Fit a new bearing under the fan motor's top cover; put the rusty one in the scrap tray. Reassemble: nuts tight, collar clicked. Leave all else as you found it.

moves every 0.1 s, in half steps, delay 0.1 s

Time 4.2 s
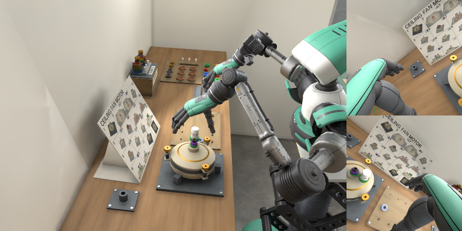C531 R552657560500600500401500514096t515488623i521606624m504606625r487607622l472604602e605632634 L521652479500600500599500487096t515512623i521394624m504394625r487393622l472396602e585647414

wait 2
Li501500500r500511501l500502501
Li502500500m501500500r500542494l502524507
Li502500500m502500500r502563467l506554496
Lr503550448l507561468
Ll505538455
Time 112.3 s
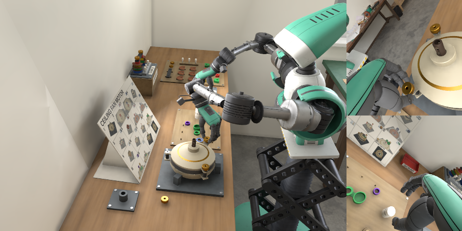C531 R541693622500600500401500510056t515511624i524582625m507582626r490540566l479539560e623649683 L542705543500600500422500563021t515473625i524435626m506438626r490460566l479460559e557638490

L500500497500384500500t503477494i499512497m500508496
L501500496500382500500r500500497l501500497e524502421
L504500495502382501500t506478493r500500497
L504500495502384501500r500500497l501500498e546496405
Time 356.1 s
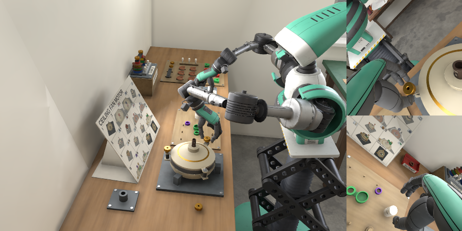C531 R542693621500600500401500511052t515514624i523580625m506580625r490540566l478539560e622650683 L542704544499600500402499520031t516476625i524430626m506430625r490458557l478459552e558635487

L501500496500388500500t499502500r500500505l501501504e528500417
L500500497500388503500t499499500r500500503
L501500498500388503500r500500502l500500502e547490409
L503498497500388503500r500500502e555498410
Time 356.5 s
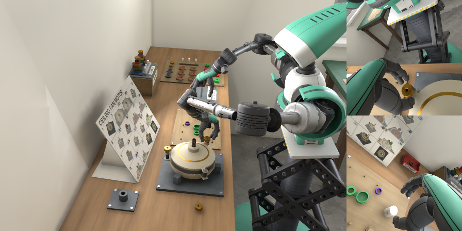C531 R542694620500600500401500511052t515514624i523580625m506580625r490540566l478539560e622650683 L541705543500600499419499441035t515479625i524429626m506428625r490459563l479460556e564635470

L503498497500388503500r500500502l500500502
L501500498502392501500
L500498500502398501500r500501501l500500502e553466456
L503500500500412503500r500501501
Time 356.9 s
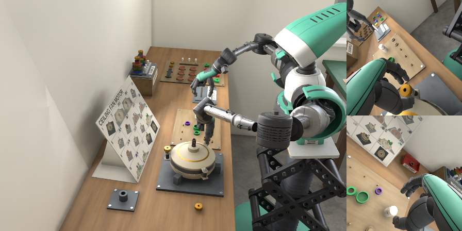C531 R542693620500600500401500511052t515514624i523580625m506580625r490540566l478539560e622650683 L542705543501600499487499401034t515478624i524429626m506428625r490459565l478461558e576634453

L503498500500430503500l501500501
L502498501502440501500
L500500500500442500500e513448516
L501500498500440500500e508466512
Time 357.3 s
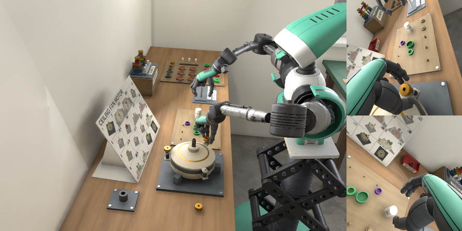C531 R542693620500600500401500511052t515514624i523580625m506580625r490540566l478539560e622650683 L542704543501600500538500408034t515478624i524429626m506428625r490460566l479461559e583624451

L502500501499440502500e498500499
L500500503499440502500e488530493
L496496502502434501500e480542496
L497498500502416501500e464540514
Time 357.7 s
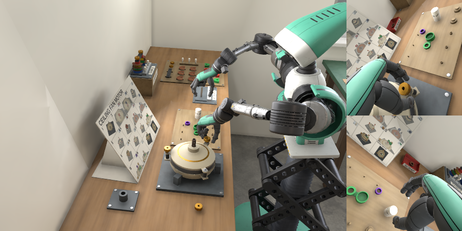C531 R542693620500600500401500511052t515514624i523580625m506580625r490540566l478539560e622650683 L542705543501600499574499433034t515478624i524429626m506428625r490460566l479461559e583623452

L499496502500396503500
L499498504500388503500
L499498504500388503500e435484605
L499500502500388500500e444488607
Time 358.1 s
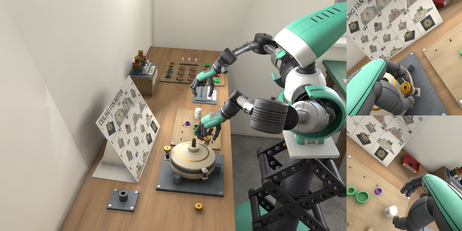C531 R542693620500600500401500511052t515514624i523580625m506580625r490540566l478539560e622650683 L542704543501600501600499502034t515478624i524429626m506428625r490460566l479461559e572626461

L499500502500388500500e456488609
L500500500499388502500e465496601
L500500500497390500500e474504587
L502502501498390499500e485494577
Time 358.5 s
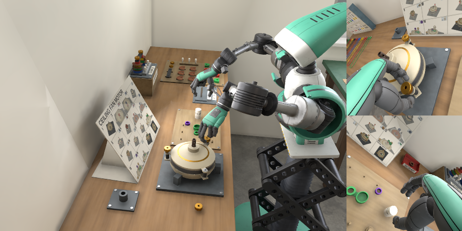C531 R542693620500600500401500511052t515514624i523580625m506580625r490540566l478539560e622650683 L542704543499600501566500575034t515478624i524429626m506428625r490460566l479461559e562625482

L502502501500394497500e499474572
L503500500498408499500e527426586
L503500497498422499500e559390610
L500496497499432502500e565408607
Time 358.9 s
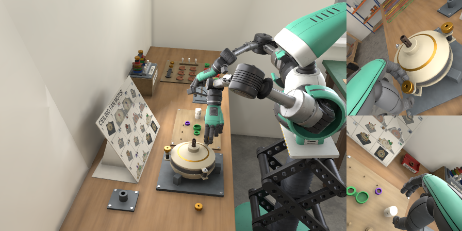C531 R542694620500600500401500511052t515514624i523580625m506580625r490540566l478539560e622650683 L542705543500600500499500600034t515478624i524429626m506428625r490460566l479461559e563618499

L497494500502458501500e539456562
hold
hold
hold
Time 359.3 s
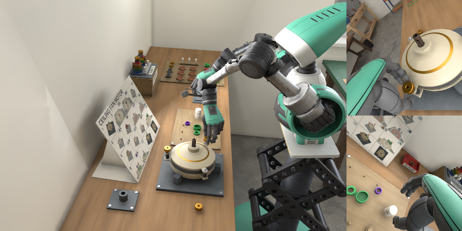C531 R542693621500600500401500511052t515514624i523580625m506580625r490540566l478539560e622650683 L542704544500600500474500596034t515478624i524429626m506428625r490460566l479461559e571606513

hold
hold
L503500500
L503500500
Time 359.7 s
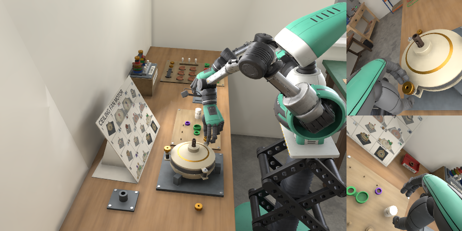C531 R542693621500600500401500511052t515514624i523580625m506580625r490540566l478539560e622650683 L542704544500600500474500597034t515478624i524429626m506428625r490460566l479461559e571606513

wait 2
Li500502500m500501500
Lt500495500i500506500m500505500
L498500499499502502500i500506500
Lt500495500i500506500m500505500
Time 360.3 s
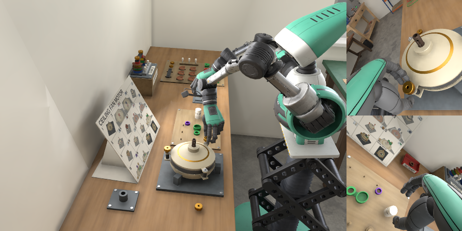C531 R542693620500600500401500511052t515514624i523580625m506580625r490540566l478539560e622650683 L542704544500600500474500597031t515477624i524431626m506430625r490460566l479461559e571606513

L498500499500504500500t500496500i500507500m500505500
L500498500500506500500t500496500i500502500m500505500e495504488
L500498500500516500500t500501500m500505500e490508478
L501500498501552498500t500501500m500505500e480518452
